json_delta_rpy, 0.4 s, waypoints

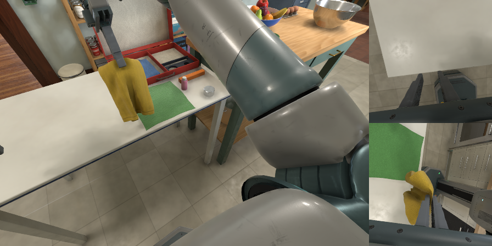R 649 -144 260, -58 0 -82, -82 0 58, 6. L 590 270 163, 0 0 -100, 1 -100 0, 40. Base. Camera 121 -41 547, 54 -36 -76, -55 -83 0

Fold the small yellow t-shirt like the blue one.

{"right": {"position": {"x": 0.1, "y": -0.1, "z": 0.0}, "grip": 0.06}, "left": {"position": {"x": 0.1, "y": -0.1, "z": -0.1}, "rotation": {"roll": 0.1, "pitch": 0.0, "yaw": 0.0}}, "base": {"forward": 0.1, "left": -0.1, "turn_left": 0.0}}
